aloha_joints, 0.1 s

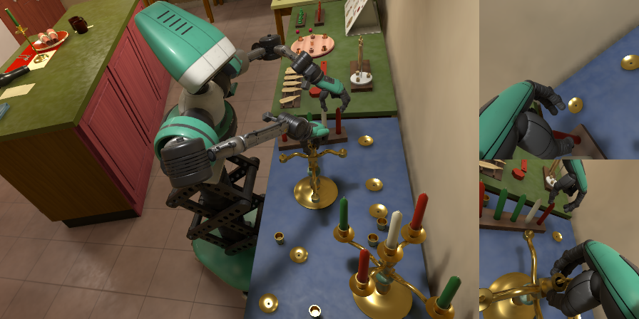R joints -23 134 38 128 121 -29 -5, 413 -73 234, 0 1 -100, 50 87 1, 20, tips 15 27 124, 24 62 126, 6 62 125, -10 43 56, -22 42 51. L joints 76 59 -60 129 53 -88 62, 479 167 205, 0 0 -100, -100 0 0, 43, tips 15 -18 125, 24 -76 126, 6 -76 125, -10 -41 66, -22 -39 59. Torso joints 218. Base. Camera 503 -861 1022, -29 65 -70, 96 20 -22
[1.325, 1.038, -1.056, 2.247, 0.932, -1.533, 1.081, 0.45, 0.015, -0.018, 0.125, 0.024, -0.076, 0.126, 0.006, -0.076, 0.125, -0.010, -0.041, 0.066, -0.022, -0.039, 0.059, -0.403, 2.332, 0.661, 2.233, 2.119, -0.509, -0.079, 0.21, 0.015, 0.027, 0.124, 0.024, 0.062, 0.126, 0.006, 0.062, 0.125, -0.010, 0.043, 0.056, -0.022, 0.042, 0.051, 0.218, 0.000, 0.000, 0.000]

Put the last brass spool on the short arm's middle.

[1.330, 1.019, -1.059, 2.230, 0.934, -1.528, 1.061, 0.47, 0.015, -0.015, 0.125, 0.024, -0.079, 0.126, 0.006, -0.078, 0.125, -0.010, -0.041, 0.065, -0.021, -0.039, 0.059, -0.402, 2.332, 0.661, 2.234, 2.119, -0.509, -0.079, 0.06, 0.016, 0.041, 0.121, 0.023, 0.055, 0.124, 0.006, 0.056, 0.123, -0.010, 0.042, 0.056, -0.021, 0.041, 0.051, 0.218, 0.000, 0.000, 0.000]
